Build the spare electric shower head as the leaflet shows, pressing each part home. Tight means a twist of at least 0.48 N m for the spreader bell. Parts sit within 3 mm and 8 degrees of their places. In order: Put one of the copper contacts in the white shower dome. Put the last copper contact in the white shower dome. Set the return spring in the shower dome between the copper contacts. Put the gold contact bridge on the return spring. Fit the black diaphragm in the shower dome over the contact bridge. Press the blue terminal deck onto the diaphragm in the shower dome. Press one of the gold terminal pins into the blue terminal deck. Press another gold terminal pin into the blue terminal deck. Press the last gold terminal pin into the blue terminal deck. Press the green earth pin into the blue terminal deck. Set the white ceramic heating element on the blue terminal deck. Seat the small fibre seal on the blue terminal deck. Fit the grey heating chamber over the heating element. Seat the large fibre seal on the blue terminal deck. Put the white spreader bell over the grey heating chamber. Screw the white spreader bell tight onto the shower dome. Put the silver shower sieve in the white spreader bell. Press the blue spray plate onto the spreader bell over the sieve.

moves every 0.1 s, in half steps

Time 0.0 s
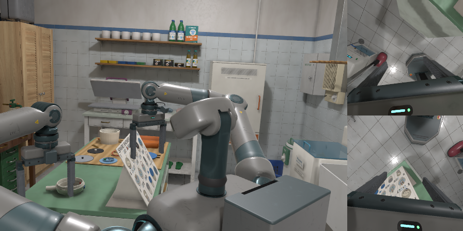C510 R478595540500600500422500438128e562542542 L407608461500600500578500562128e374555384

R501498498 L501498498
R501494498 L501494498
R501484498e496488502 L501484498e499488504
R501470498e496474502 L501470498e499474504
R503454497e496458502 L504454498e499456504
R504440498e496448499 L504440498e502446504
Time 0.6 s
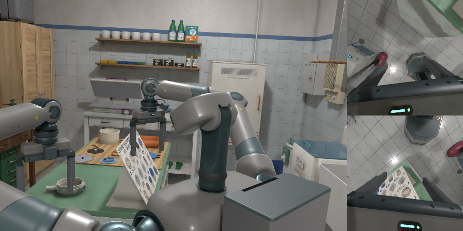C510 R478591540500600500422500438128e562538542 L407604461500600500578500562128e374551384

R504434498e496444499 L503434497e502444504
R501432498e494444498 L501432498e502444504
R501440498e494448500 L501440498e499448504
R501444498e494448500 L501444498e499446504
R501446498e496448502 L501446498e499446504
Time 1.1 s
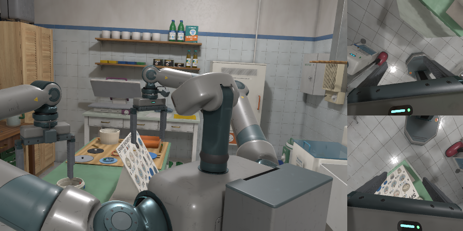C510 R478578540500600500422500438128e562526541 L407592461500600500578500563128e374540384

R501442498e496446502 L501442498e499444504
R501440498e496444502 L503438500e499444504
R501440498e496444502 L503438500e499442504
R501440498e496444502 L501440498e499442504
R503440500e496442502 L501440498e500442503
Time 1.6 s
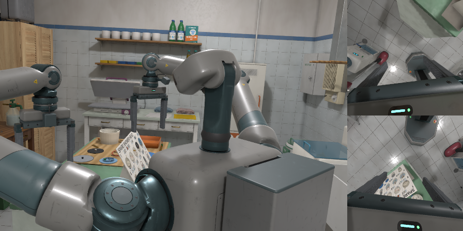C510 R478566540500600500422500438128e562514541 L407580461500600500578500563128e374528384

R504442498e496444502 L501444498e500444503
R504452498e497448503 L503452497e497450503
R503466497e497464503 L503468497e497464503
hold
hold
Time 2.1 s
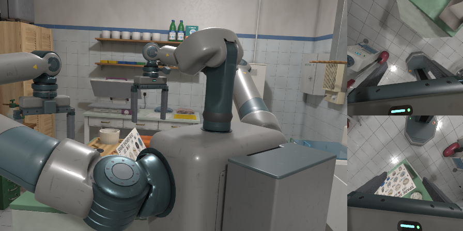C510 R478558540500600500422500438128e562505542 L408572461500600500578500562128e374518384

hold
hold
hold
hold
L503496500 B501498501
B502495502
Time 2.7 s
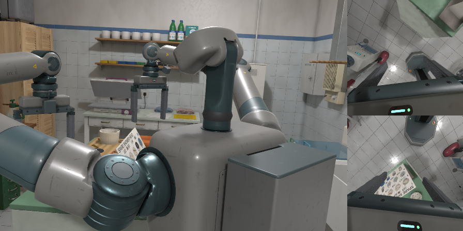C510 R478558540500600500422500438128e562505542 L407572461500600500578500563128e374518384

B503491503
B505487505
B507482506
B509478508
B510474509
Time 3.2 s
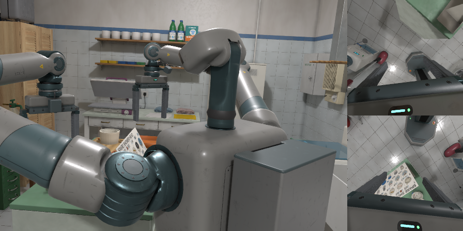C510 R479558546500600500423500436128e563505550 L410571466500600500577500564128e379518388

B511471511
B512467512
B514464513
B516460515
B517457516
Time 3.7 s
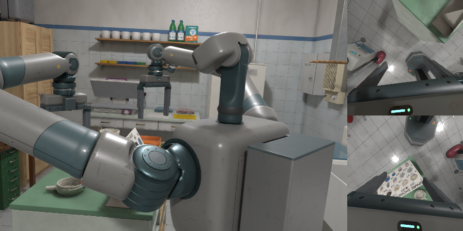C510 R482558560500600500426500433128e566505568 L417571477500600500574500568128e389518398

B518454517
R504500501 B520451518
B521447519
B522444520
B523442521
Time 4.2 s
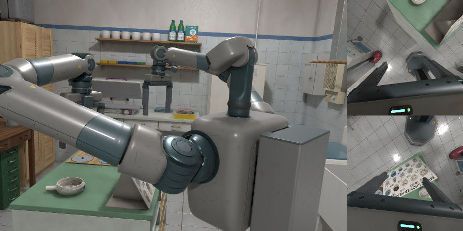C510 R485558582500600500431500428128e568505595 L426571494500600500569500572128e403518414

B524440522
B525438523
B526437524
B526435525
B527433525
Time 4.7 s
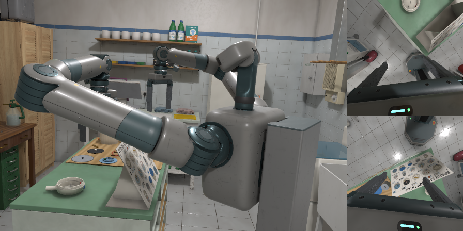C510 R486558609500600500438500422128e567505629 L435571516500600500562500578128e419518434

B528431525
B528430525
B528429526
B529429527
B529429527
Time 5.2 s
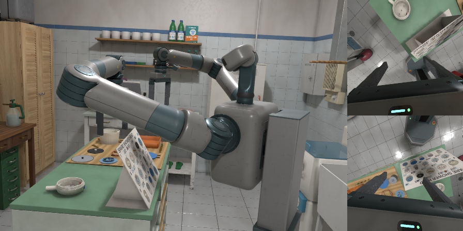C510 R485558636500600500444500417128e564505667 L442571540500600500555500583128e435518459

B529429526
B529429526
B529429526
B528429526
B528430526
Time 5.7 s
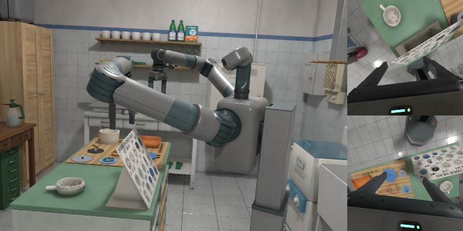C510 R480558670500600500454500411128e556505706 L448571569500600500546500589128e449518485

B528431526
B527432525
B526433524
B526435524
B526438523
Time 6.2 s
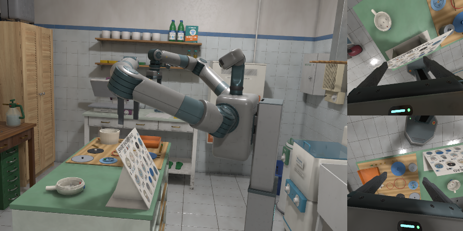C510 R474558698500600500462500407128e546505741 L451571595500600500538500593128e459518512

B525440522
B523442522
B522444521
B521446520
B520449518
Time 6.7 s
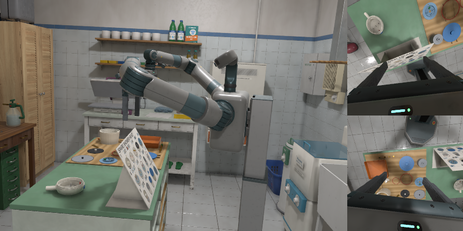C510 R466558722500600500470500405128e535505770 L451571617500600500530500595128e466518535

B519453517
B517456516
B516459516
B515462514
B514466513
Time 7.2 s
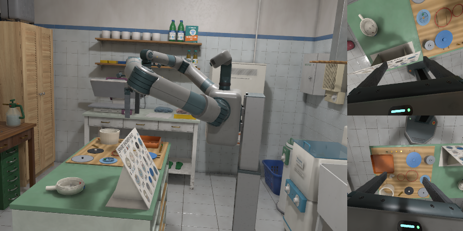C510 R459558739500600500475500403128e524505791 L450571634500600500524500597128e470518552

B512470511
B510473510
B508477508
B507481507
B506485505
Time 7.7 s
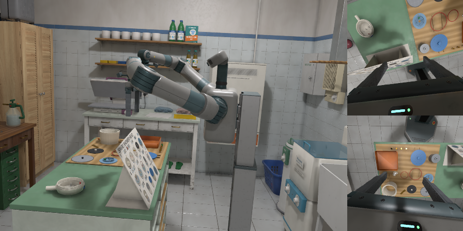C510 R454558750500600500479500402128e518505804 L450571644500600500521500598128e472518563

B504489504
B502494503
hold
hold
hold
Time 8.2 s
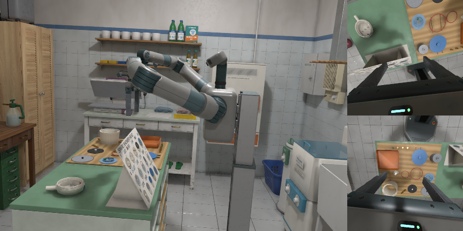C510 R453558751500600500480500402128e516505806 L449571646500600500520500598128e473518565

hold
hold
hold
hold
hold
hold
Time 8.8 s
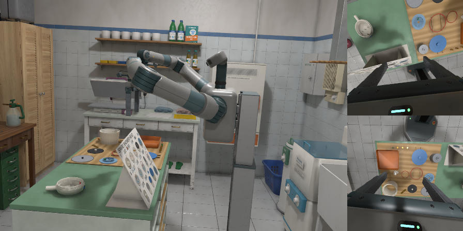C510 R453558751500600500480500402128e516505806 L449571645500600500520500598128e473518565

B500499505
B500498515
B501496526
B501494535
B501492545
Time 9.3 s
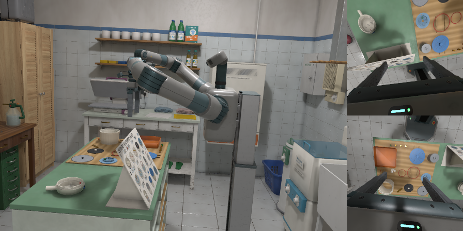C510 R448558744500600500486500401128e508505803 L452571638500600500513500599128e480518559

B501491554
B502490561
B502489568
B502488574
B503487578
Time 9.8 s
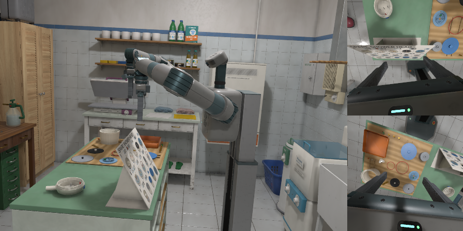C510 R436558715500600500510500400128e480505787 L464571613500600500490500599128e510518544

B503487580
B503487581
B502487581
B502486580
B502487577
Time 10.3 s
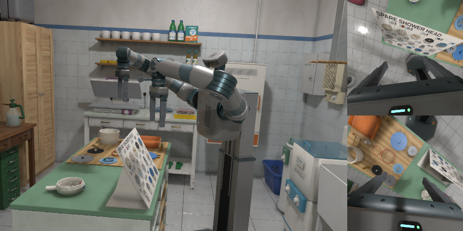C510 R430558676500600500539500408128e451505758 L487571587500600500461500592128e552518534

B503488572
B502489566
B502490559
B501492551
B501493543
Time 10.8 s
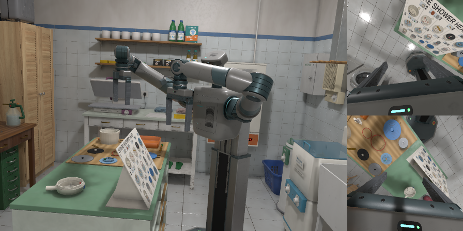C510 R433558648500600500558500418128e435505730 L508571574500600500442500581128e586518536

B501495533
B501496522
B500498511
hold
hold
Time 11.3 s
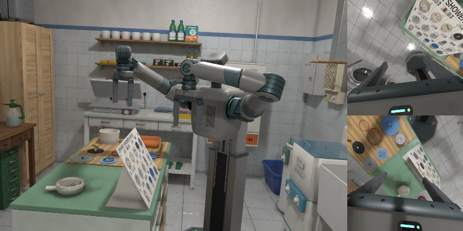C510 R436558637500600500565500424128e432505721 L518571569500600500435500576128e596518538

hold
hold
R499496504500502500460 L506502500500500500460
R488488522500506500460 L525518491500502500460
R475482542500514500460 L549540480500506500460
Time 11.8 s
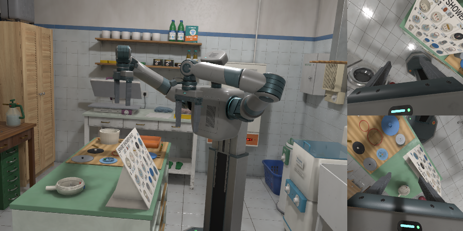C510 R436557638500600500564500423088e432505721 L519572569500600500435500576088e597519538

R456490571500522500460 L572562466500508500460
R441506596500530500468e489520585 L588574458500510500460
R431522610500536500500e487530600 L596580455500512500460
R427530617500540500500e488536604 L597584457500512500500
R427534617500542500500e493540602 L597584457499512499500
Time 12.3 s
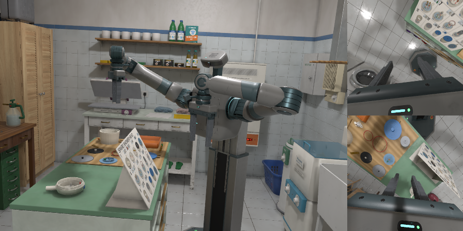C510 R424559655500600500547500412044e430509739 L535587561500600500441499580079e616531535

R428536619501542501500e495544599 L599586455499512499465
R431538619501542501500e501544596 L597586454499512499500
R432538620501544501500e504546593 L593586455500512500500
R434538621500544500500e508546592 L576580465500510500500
R434536621500546500500 L558570475
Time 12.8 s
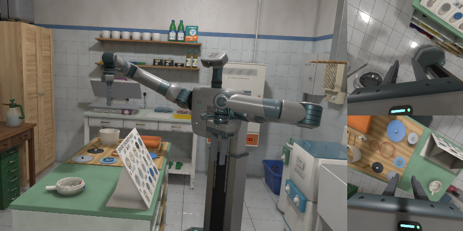C510 R410567679500600500518500402044e430518760 L554605551500600501447499585044e638544537

R435538623500546500500 L535546486
R437538624501548501500 L517524494499502499500
R441540625501548501500
R445538627501548501500e523548576
R450538628501548501500e525548573
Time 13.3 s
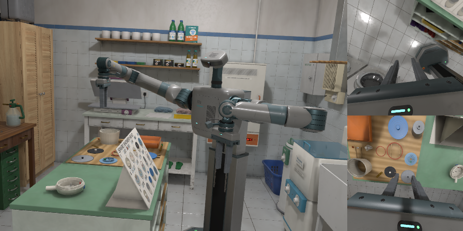C510 R397575704500600500485500401044e434529778 L558611549500600500449500586044e642548539

R453536628501548501500e528548570
R454536629500548500500e526548563
R458538630500548500500
R461538630500548500500
R464538633501550501500
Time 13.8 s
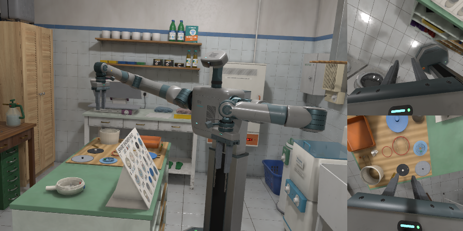C510 R387583730500600499453499412044e440540792 L558611549500600500449500586044e642548539

R467536633503550500500
R470536633503548500500
R474536634503548500500
R477538634501548501500
R480538637501548501500
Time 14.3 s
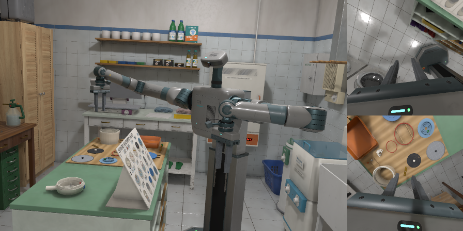C510 R380591757501600500426500433044e447550802 L558611549500600500449500586044e642548539

R483536637501546501500
R485536636501544501500
R488536636501544501500
R488536636501544501500
R490536638503544500500e519530518 Le499500499
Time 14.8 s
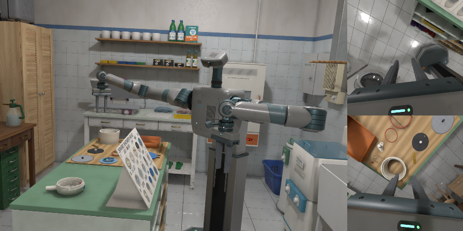C510 R377598782500600499410500457044e454558809 L558611549500600500449500586044e642548539

R491536636503542500500
R493536638503540500500
R494538636501538501500
R495540632501536501500
R496542611503532503500
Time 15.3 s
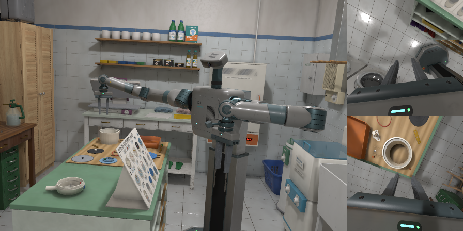C510 R375607813501600499401501488044e456562811 L558611550500600500449500586044e642548539

R498542585504524501500
R499530551503516503500
hold
hold
R501498501501500501500
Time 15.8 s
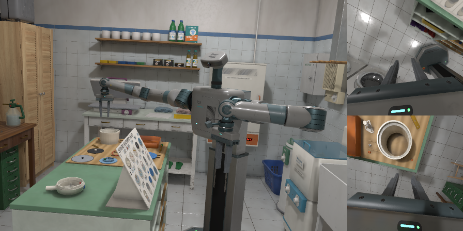C510 R374613824500600500400500499044e457562812 L558611550500600500449500586044e642548539

R501496501
hold
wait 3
R504494498 L506498500
R506494497
L506498500
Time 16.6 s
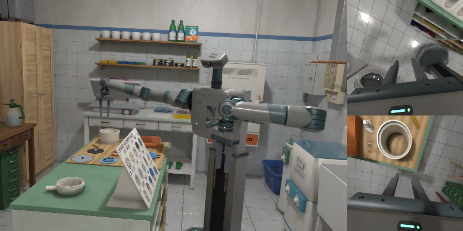C510 R374613824500600500400500499044e457562812 L558611550500600500449500586044e642548539

R504496498
hold
hold
R495528485500496500486
R488560472500490500500
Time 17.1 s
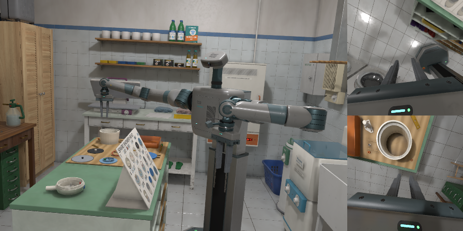C510 R374613823500600500400500499030e457562812 L558610550500600500449500586044e642548539

R480594457500486500500
R475612450500482500500 L503500500
R472622444499480501500
R474622446499480501500
R481610455499484501500
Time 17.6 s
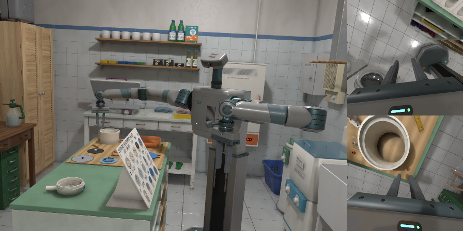C510 R369636814501600501401501487030e453561809 L558611550500600500449500586044e642548539

R486590468499488501500
R494558480
hold
R501508496
hold
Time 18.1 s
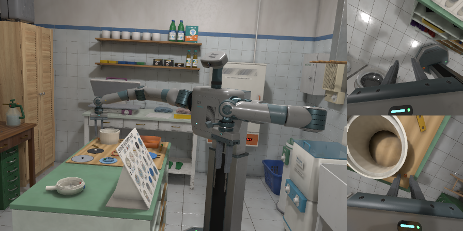C510 R367648809500600500402500482030e449560805 L558611550500600500449500586044e642548539

hold
hold
R501512501500500500497
R500524503
R500532503
R501528501
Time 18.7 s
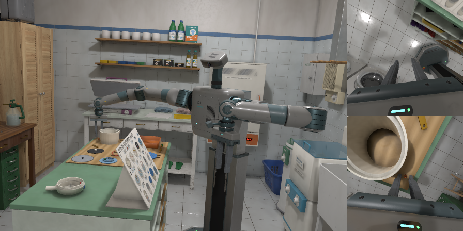C510 R366651810500600500402500481027e448560803 L558611550500600500449500586044e642548539

R500524500
R503522500
hold
R503506500
hold
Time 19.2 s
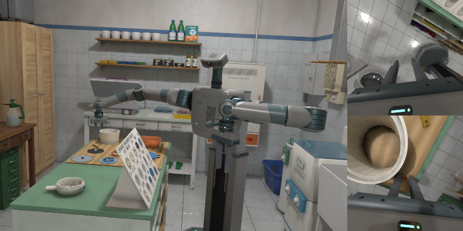C510 R366656810500600500402500481027e446560802 L558611549500600500449500586044e642548539

hold
hold
R503500500500500500473
hold
hold
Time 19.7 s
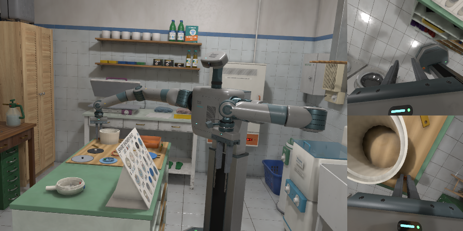C510 R366656810500600500402500482012e446560802 L558611549500600500449500586044e642548539

R503502500
hold
hold
R503476500
R503450500
R501416499
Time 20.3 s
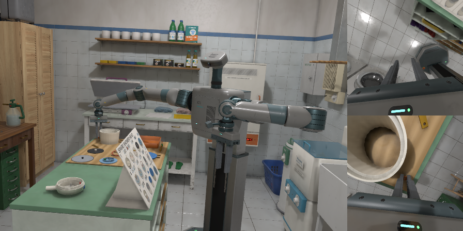C510 R366652810500600500402500481012e447560803 L558611550500600500449500586044e642548539

R503396500
R504386498
R503386500
R503402500
R503422500
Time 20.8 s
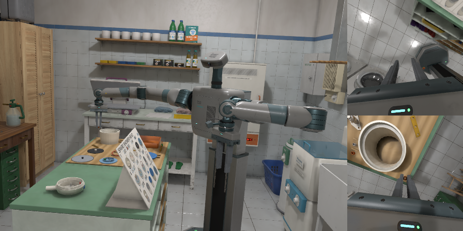C510 R366632809500600500402500481012e451559807 L558611550500600500449500586044e642548539

R503450500
hold
hold
hold
hold
B501501500
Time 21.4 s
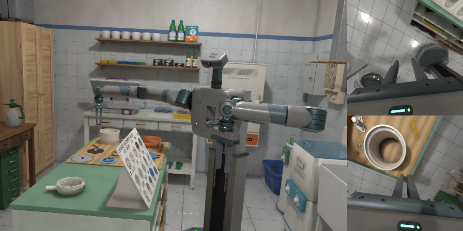C510 R366626809500600500402500482012e451559807 L558611550500600500449500586044e642548539

B507507500
B517517500
B525525500
B526527500
B520521500
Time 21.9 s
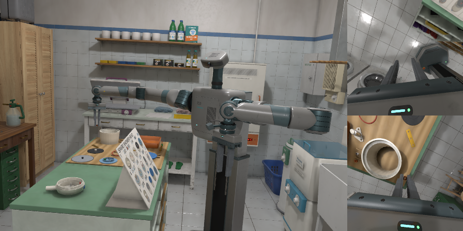C510 R365626796500600500402500481012e450559794 L557611536500600500449500586044e642548526

hold
R506504517497500500500 B502501500
B500499500
B501501500
B502502500
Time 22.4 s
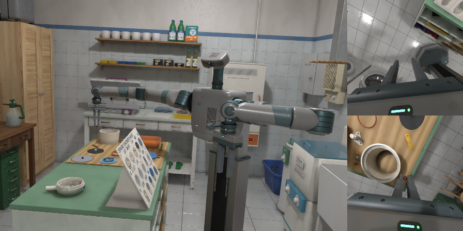C510 R365627795500600499402500482012e450559791 L557610535500600499449501586044e641548522

R499490486 B504504500
B505505500
B505505500
B505505500
B505506500
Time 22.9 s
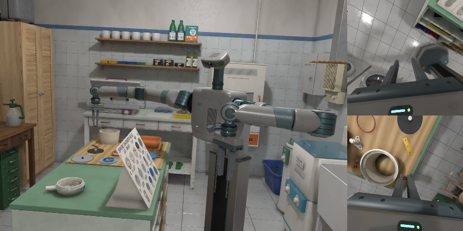C510 R364626790500600500402500481012e449559787 L557611530500600500449500586044e641548519

B506506500
B507506500
B507507500
B507508500
B508508500
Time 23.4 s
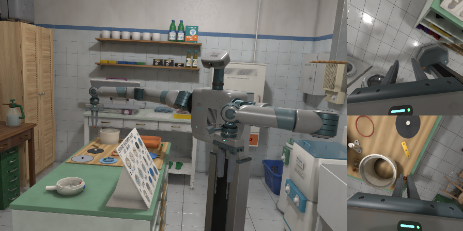C510 R364626785500600500402500481012e449559782 L556611525500600500449500586044e641548514

B508508499
B508507499
B507507500
B507508501
B507508500
